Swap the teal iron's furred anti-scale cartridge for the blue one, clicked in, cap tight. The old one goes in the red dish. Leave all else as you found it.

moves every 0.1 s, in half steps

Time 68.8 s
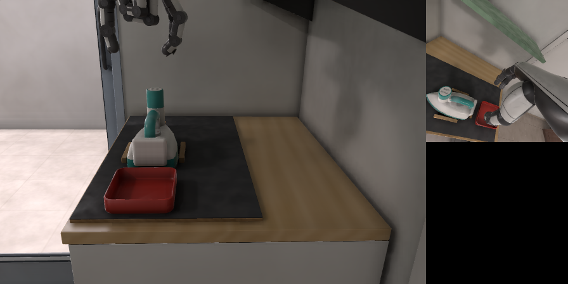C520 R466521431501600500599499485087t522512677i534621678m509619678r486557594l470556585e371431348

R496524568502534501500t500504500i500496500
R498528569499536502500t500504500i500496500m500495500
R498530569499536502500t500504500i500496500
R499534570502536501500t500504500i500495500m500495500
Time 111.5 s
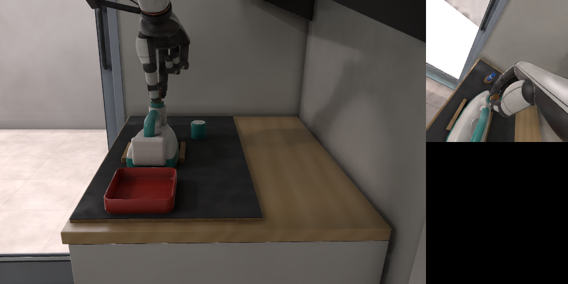C520 R466552466500600500502500600012t522548676i533580677m509582677r486557590l470557581e400444371

Rt500508498i500498500m500497499r500500496
Rt500509497r500501496l500501497
Rt501511497i499497499m500496498r500501496l500501497
Rt501513496i499496498m499495497r499501496l500501497
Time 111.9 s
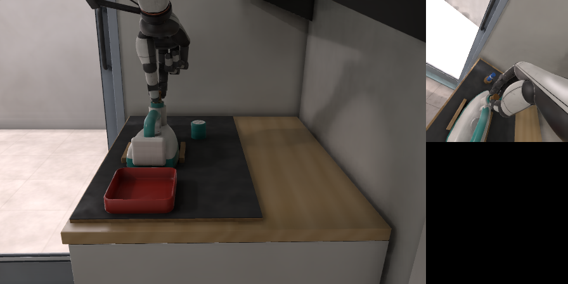C520 R466552466500600500502500600012t522548676i533580677m509582677r486558585l470558577e400444371

R500490500r499501496l500501497
R500484500t501514496i500496499m500494498l500501497
R500478500r500502498
R498478499t500512497i499495499m500494498r500502498
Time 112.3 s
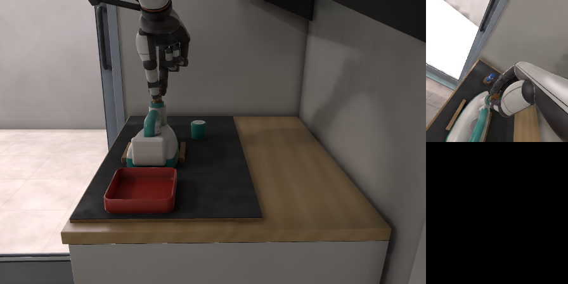C520 R466550466500600500502500600010t522550676i534580677m509582677r486559581l469559573e400443371

Rl500500499
R498494499
hold
hold
hold
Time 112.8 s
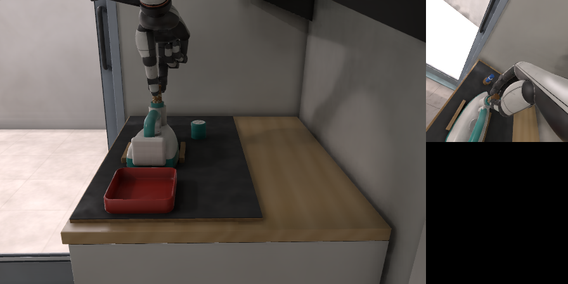C520 R466549466500600500502500600010t522550676i533579677m509582677r486560580l469559572e399443370

R500486497
R500470497
R500452497
R499444494
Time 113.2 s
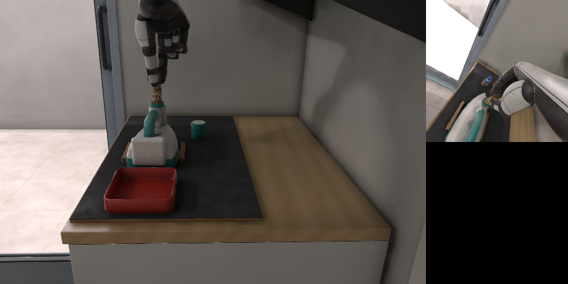C520 R466541466500600500502500600010t522550676i533579677m509582677r486560580l469559572e398442369

R503446477500502500500
R504456452500506500500
R505472424499514502500
R508484400499520502500
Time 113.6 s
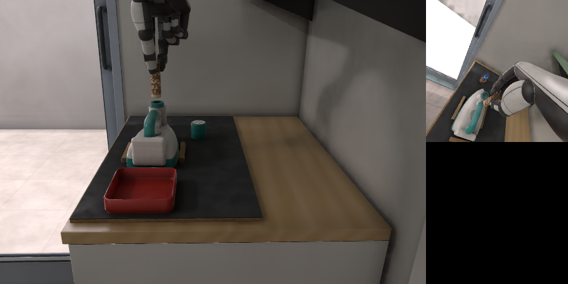C520 R467534454500600501510499599010t522550676i533579677m509582677r486560580l469559572e392438362

R510492392499522502500
R511496390497520500500
R509500389497520500500
R508504390497518500500
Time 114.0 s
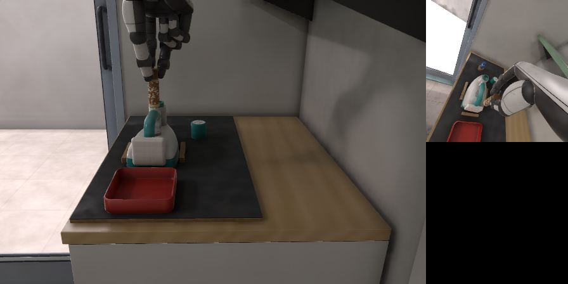C520 R470533431500600501525499597010t522550676i533579677m509582677r486560580l469559572e383433351

R509514393497520500500
R510528394497522500500
R509550409497524500500
R508570423497524500500
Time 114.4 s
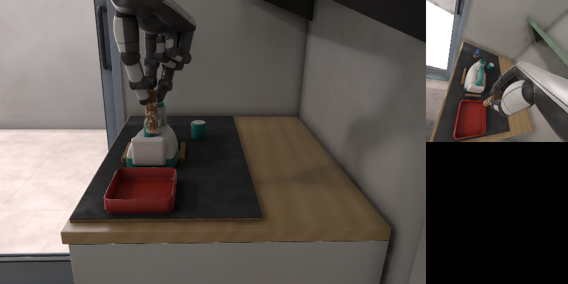C520 R472539412500600502539499592010t521550676i533579677m509582677r486560580l469559572e376431345

R504582448497520500500
R502582471497516500500
R501564488496512499500
R500542497498508499500
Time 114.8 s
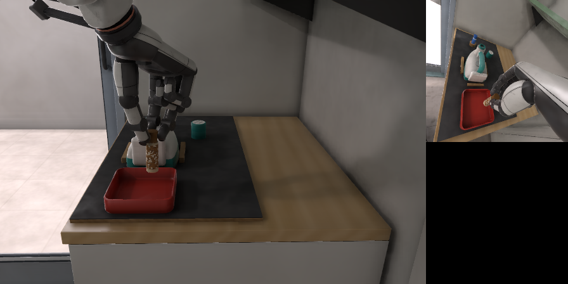C520 R472555404499600500551500586010t521550676i533579677m509582677r486560580l469559572e380432345

R500518500
hold
R498500499498500499500t500511497i499494498r499501499
hold
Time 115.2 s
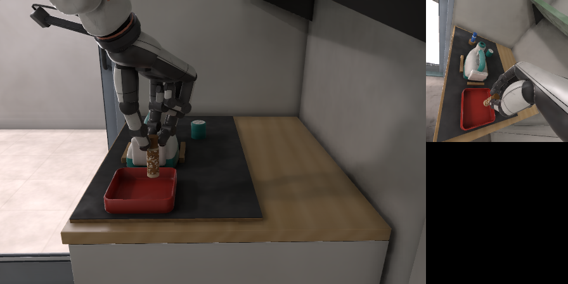C520 R472558404500600500552500585010t521550676i533579677m509582677r486561579l469559572e381432346

hold
hold
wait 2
R499498502
hold
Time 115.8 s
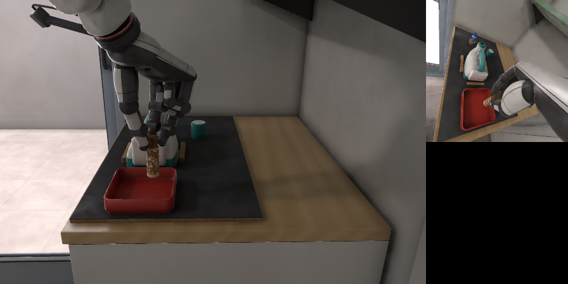C520 R472558404500600500552500585010t521550676i533579677m509582677r485561579l469559572e381432346

hold
R498500499
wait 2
R493504500
R488512499
R490526497
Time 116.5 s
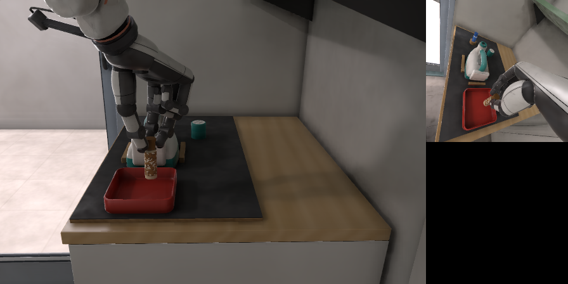C520 R471559404500600500552500585010t521550676i533579677m509582677r485561579l469559572e381432346

R494538498
R496538499
R498526499
R500516500
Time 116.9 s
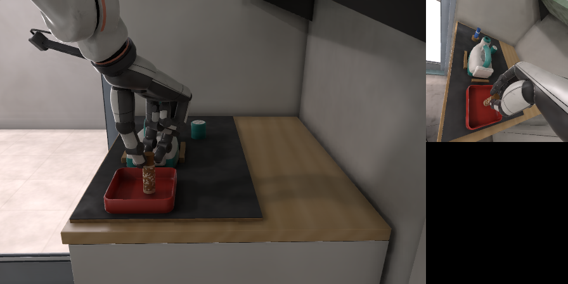C520 R470567404500600500552500585010t521550676i533579677m509582677r485561579l469559572e385433347

R500510500t502511497
R498506499
hold
hold
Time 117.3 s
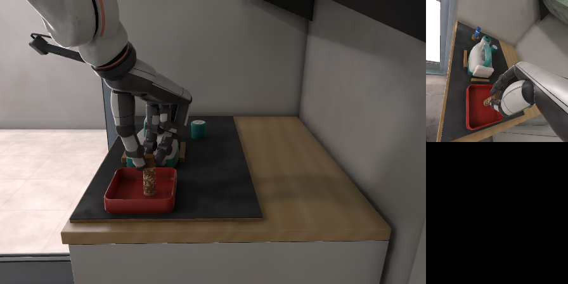C520 R470567404500600500552500585009t521550676i533578677m509582677r485561579l469559572e386433348

hold
Rt501505499i499497499m500497499
Rt500499500i500499500m500499500
Ri500501500m500501500
Rt500499500i500502500m500502500
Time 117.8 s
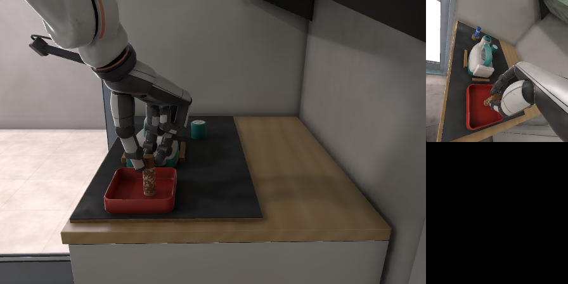C520 R470568404500600500552500585012t521547676i533579677m509582677r485561579l469559572e386433348

Rt500499500i500503500m500503500
Rt500498500i500503500m500503500
Rt500491500i500512501m500509501r500498505l501498504
Rt500491500i500513501m500510501
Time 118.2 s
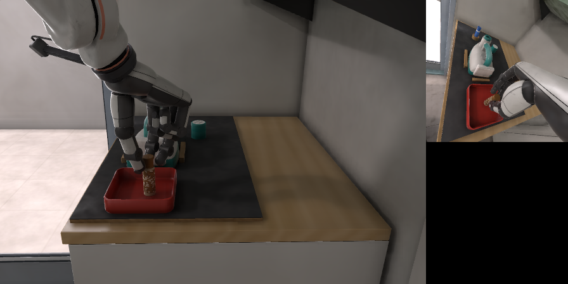C520 R470568404500600500552500585020t521544676i533584677m509587677r485560580l469559573e386433348

Rr500498510l501497508
Rt500498500i500505500r500499507l500499505
Rm500501500r500500505l501499503
Rr500500503l501500502
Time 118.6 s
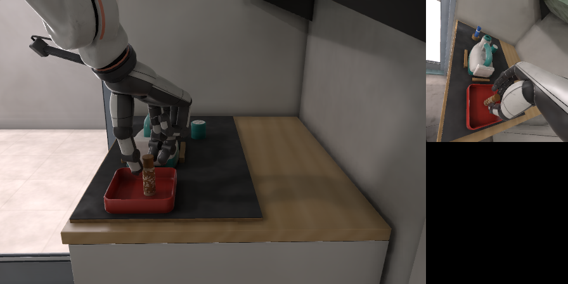C520 R470568404500600500552500585036t521538676i533595678m509595678r486558590l469556580e386433348

R500492500r500500503l501500502
R500480500l501500502
R498458506500502500500r500499502l500500503
R496434515500504500500
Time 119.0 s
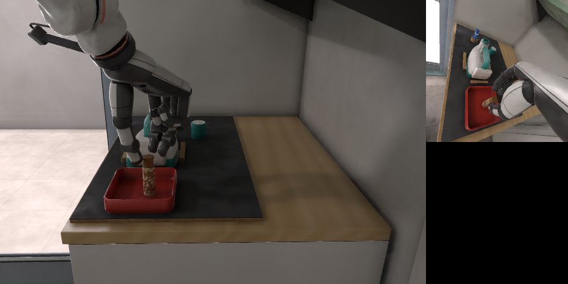C520 R470562405500600500553500585036t521538676i533595678m509595678r486557593l469556584e383433347

R494430541500508500500t500499500m500501500
R491446574500510500500l501500501
R489468600500512500500
R490482608500512500500
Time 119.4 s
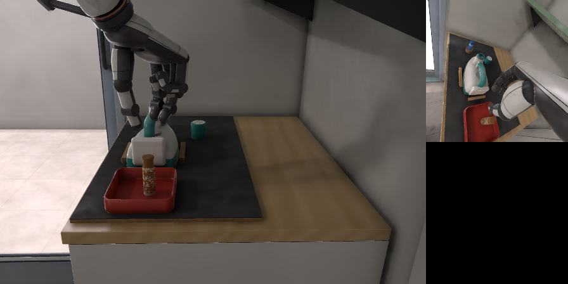C520 R469552422500600500560500580037t521537676i533595678m509596678r486557593l470556585e378432347

R489490613502512501500i500501500
R488494611502512501500
R488496611501512498500
R488498611501512498500
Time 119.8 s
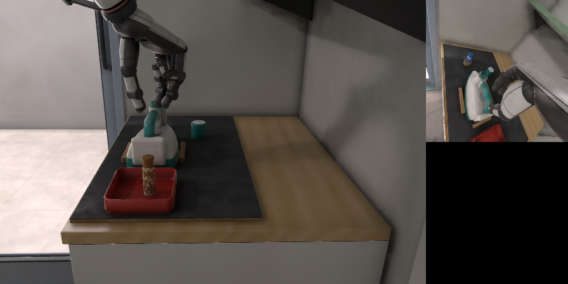C520 R467551446500600499567501575037t521537676i533596678m509596678r486557593l470556585e383434356

R488500611503510500500t500499500m500501500
R488500611504510498500
R488500611504512498500
R488500611501512498500
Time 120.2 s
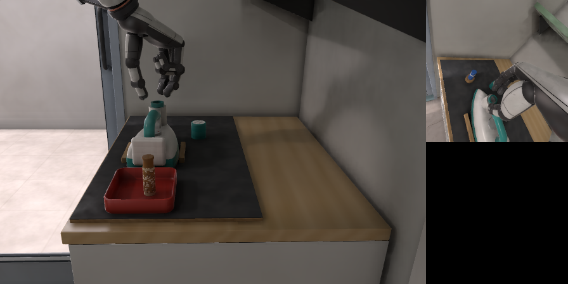C520 R464551470499600499573501569039t521536676i533596678m509597678r486557593l470556585e388438369

R489502610501512498500i500501500
R490506608501514498500
R489514603503512500500
R491522591504510498500
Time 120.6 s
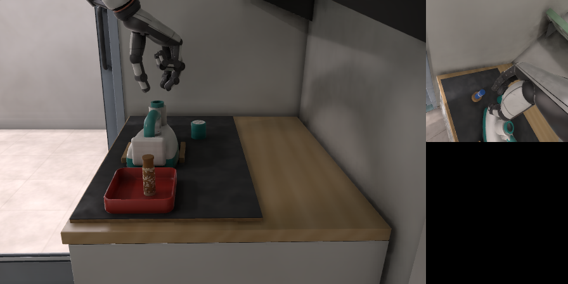C520 R462553493499600499579501562039t521536676i533597678m509597678r486557593l470556585e391447385

R495526566502508497500
R498528536501504498500
R500522510503502500500
hold
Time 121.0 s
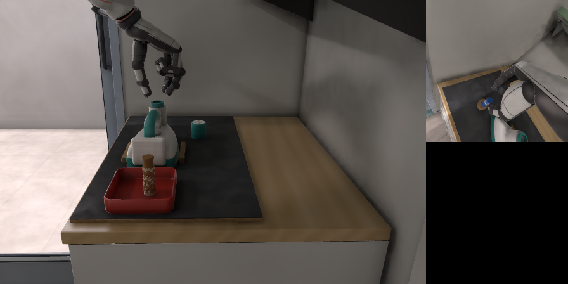C520 R462559501500600500581501559039t521536676i533597678m509597678r486557593l470556585e393454393

R500502497
hold
hold
hold
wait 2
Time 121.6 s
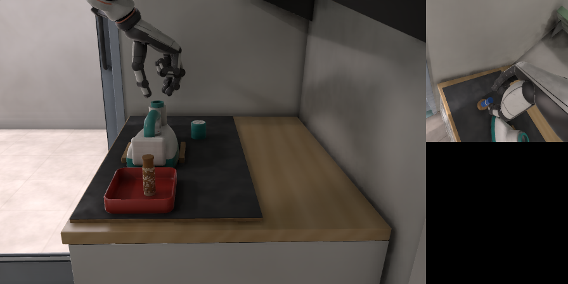C520 R462559501500600500581500559039t521536676i533597678m509597678r486557593l470556585e393454393

hold
R501496496
hold
hold
hold
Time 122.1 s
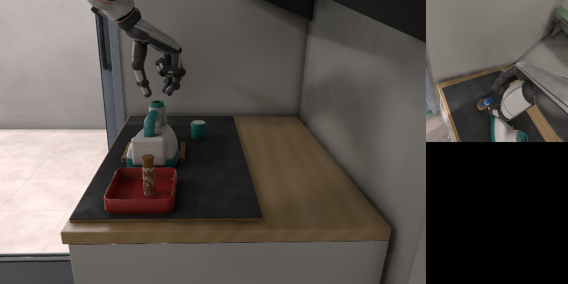C520 R462558501500600500581500559039t521536676i533597678m509597678r486557593l470556585e393453393

R501510498m500499500
R501520498t501504500i500498500m500497499r500500499l500500499
R500530497t500502500m500497500r500500501l501500500
R500534497t501502500i500499500m500498500r501500500
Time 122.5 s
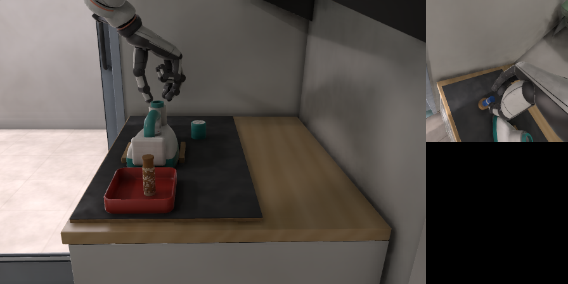C520 R462564501500600500581500559035t521539676i533595678m509594678r486557594l470556585e394455394

R501532496t501507498i500496499m500496499r500501497l500500498
R501522498t500501500i500499500m500499500r500501500l500499500
R501508498t500505499i500497499m500497499r500500498l500500498
R500502497t499497501i500500501m500502500r500499502l500500501
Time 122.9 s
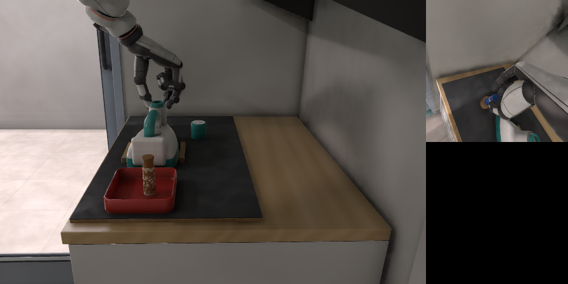C520 R462568501500600500581500559028t522543676i533593677m509591677r486557592l470555583e395456395

hold
Rt500499501i500500501m500499501
Rt500506501i500494500m500491501
Rt500511500i500488499m500489500
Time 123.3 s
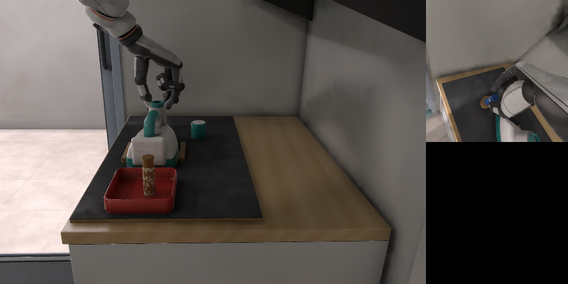C520 R462568500500600500581500559023t521544677i533590678m509587678r486557594l469555584e394456395

Rt500505500i500494500m500497500l501500500
Rt500505499i500496499m500498499r500501499l501500499
Rt501509497i499496498m500496498r500501496l501501497
Rt501510497i499495498r500500496l501501496
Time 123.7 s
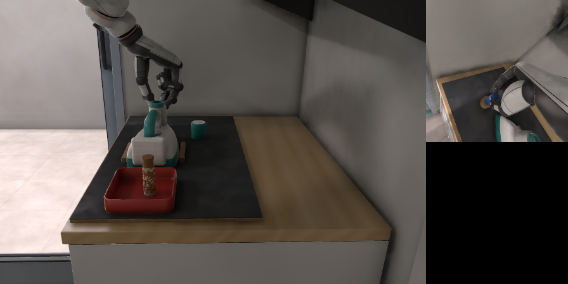C520 R462568500500600500581500559012t521551676i533584677m509583677r486557591l470556582e394456395

Rt501506498i500497499m500497499r500500496l501501496
Rt501506498i500496499m500497499r500500496l501501496
Rt501507498r500500496
Rr500501496l500501497
